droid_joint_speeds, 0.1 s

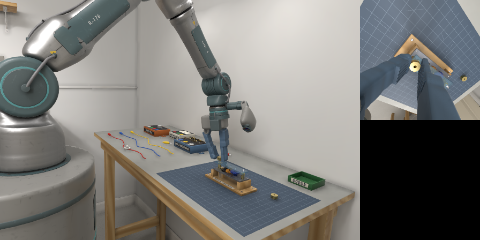R joints 0 39 104 -16 34 166, 594 -33 76, 7 -15 -99, 45 -88 17, 18. Torso joints 243. Base. Camera 35 -644 344, 52 84 -17, 85 -52 4

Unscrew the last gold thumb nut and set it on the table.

[0.02, -0.04, 0.09, 0.06, -0.21, -1.09, 1.00, 0.000, 0.000, 0.000, 0.00]
